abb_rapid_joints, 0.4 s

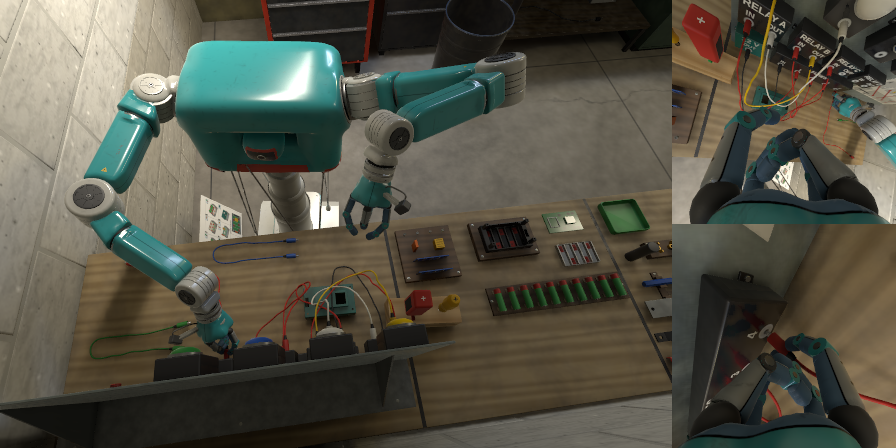R joints 87 34 -87 77 -117 53 82, 639 -82 929, 56 14 -82, -82 19 -53, 0, tips 0 22 80, 11 0 123, 0 -7 98, -11 0 123. L joints 126 90 -93 129 -82 66 50, 424 249 1194, 58 -17 -80, 76 -24 60, 0, tips 0 -22 80, 15 0 123, 0 7 98, -15 0 123. Torso joints 444. Base. Camera 712 187 1860, -42 1 -91, 0 100 1
T_ROB_R: MoveAbsJ [86.9,33.7,-87.5,77.0,-116.8,53.1,82.4], vmax, fine, tool0;
T_ROB_R: g_MoveTo 0.0;
T_ROB_R: Set_thumb [0.0,22.2,80.0];
T_ROB_R: Set_index [10.7,0.0,122.5];
T_ROB_R: Set_middle [0.0,-7.3,98.1];
T_ROB_R: Set_ring [-10.9,0.0,123.0];
T_ROB_L: MoveAbsJ [126.0,89.9,-92.8,129.2,-81.7,66.0,50.4], vmax, fine, tool0;
T_ROB_L: g_MoveTo 0.0;
T_ROB_L: Set_thumb [0.0,-22.1,79.9];
T_ROB_L: Set_index [15.1,0.0,122.9];
T_ROB_L: Set_middle [0.0,7.4,98.1];
T_ROB_L: Set_ring [-15.2,0.0,122.7];
Set_torso [443.5];
Set_base [0.0,0.0,0.0];

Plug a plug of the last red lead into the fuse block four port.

T_ROB_R: MoveAbsJ [86.9,33.5,-87.4,76.4,-116.6,52.9,82.0], vmax, fine, tool0;
T_ROB_R: Set_thumb [0.0,23.6,85.4];
T_ROB_R: Set_index [-5.6,0.0,112.8];
T_ROB_R: Set_middle [0.0,-17.3,87.4];
T_ROB_R: Set_ring [7.1,0.0,112.5];
T_ROB_L: Set_thumb [0.0,-23.4,85.1];
T_ROB_L: Set_index [15.0,0.0,123.0];
T_ROB_L: Set_middle [0.0,16.7,86.7];
T_ROB_L: Set_ring [-15.0,0.0,122.7];
Set_base [0.1,0.0,0.0];
